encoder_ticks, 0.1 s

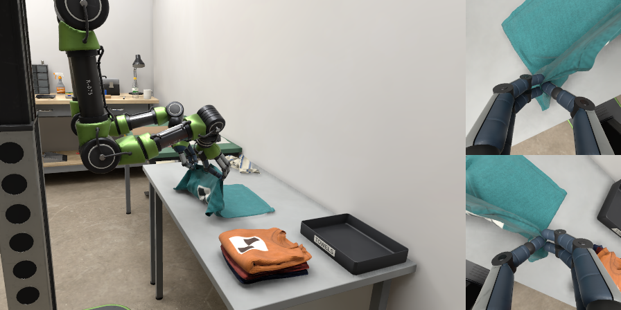R joints -3 -2 111 33 -103 55, 514 -136 963, 50 4 -87, 56 -78 28, 0, tips 0 -7 143, 12 6 145, -12 7 145. L joints -7 -4 108 34 -100 56, 487 111 923, 44 -6 -90, -58 -78 -23, 0, tips 0 6 143, 12 -7 145, -12 -7 145. Torso joints 733. Base. Camera 45 -1235 1372, 41 87 -27, 91 -41 5
2012,2025,3316,2425,874,2672,0,0,-7,143,12,6,145,-12,7,145,1972,1998,3274,2434,914,2689,0,0,6,143,12,-7,145,-12,-7,145,733,0,0,2048

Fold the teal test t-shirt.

2020,1967,3333,2409,890,2613,0,0,0,140,12,1,143,-12,2,143,1966,1940,3306,2427,935,2669,0,0,-1,140,12,-2,143,-12,-2,143,733,0,0,2048
